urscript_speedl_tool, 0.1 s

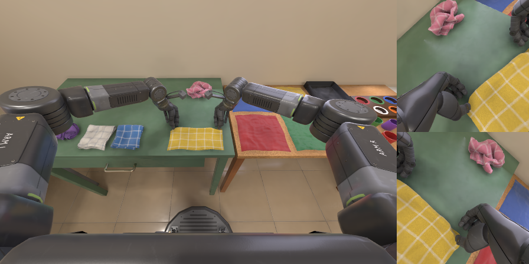R 100 533 443, -6 90 -44, -15 43 89, 19, tips 15 30 124, 21 64 126, 4 64 125, -12 63 122, -28 65 109. L -120 533 445, 6 90 -43, -17 -42 -89, 19, tips 15 -29 124, 21 -64 125, 4 -63 125, -13 -63 122, -28 -66 109. Base. Head 0 52. Camera 1417, 0 80 60, 100 0 0

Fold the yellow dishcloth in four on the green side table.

speedl(in_tool([-0.003, 0.028, -0.020, 0.00, 0.00, 0.00]), a=5) # right
rq_move(205) # right
set_thumb([0.000, 0.000, 0.000]) # right
set_index([0.000, 0.000, 0.000]) # right
set_middle([0.000, 0.000, 0.000]) # right
set_ring([0.000, 0.000, 0.000]) # right
set_little([0.000, 0.000, 0.000]) # right
speedl(in_tool([-0.003, -0.028, -0.022, 0.00, 0.00, 0.00]), a=5) # left
rq_move(208) # left
set_thumb([0.001, -0.013, -0.001]) # left
set_index([0.000, 0.000, 0.000]) # left
set_middle([0.000, 0.000, 0.000]) # left
set_ring([0.000, 0.000, 0.000]) # left
set_little([0.000, 0.000, 0.000]) # left
set_base([0.000, 0.000, 0.00])
set_head([0.00, 0.00])
